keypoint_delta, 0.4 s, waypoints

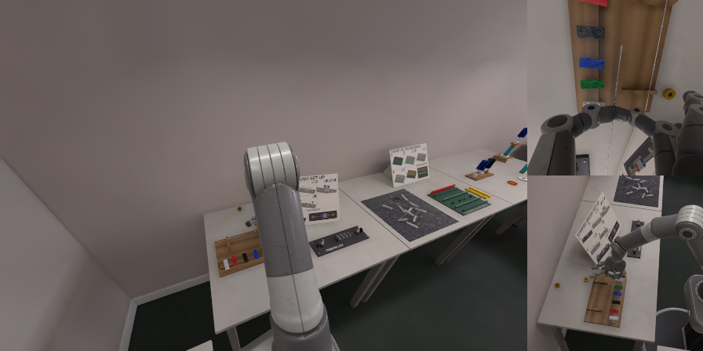R 9 754 593, -3 99 10, -34 -10 93, 0, tips 0 -11 157, 30 114 165, 0 6 159, -30 114 165. Camera 849, 0 55 84, 100 0 0

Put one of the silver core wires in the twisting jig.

R649501492501500494499500503t500501499i500500500m500496498r500500500
